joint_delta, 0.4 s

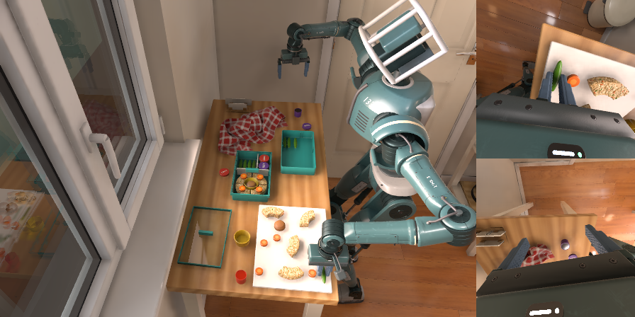R joints 121 84 -109 115 -83 99 -70, 359 -402 153, 0 -1 -100, -98 -19 1, 110. L joints 76 109 -92 114 -92 75 -82, 261 520 24, 0 -1 -100, 100 4 0, 14. Torso joints 418. Base. Camera 438 1136 1099, 9 -71 -70, -100 -10 -3

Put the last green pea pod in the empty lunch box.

L513515567518529573503498
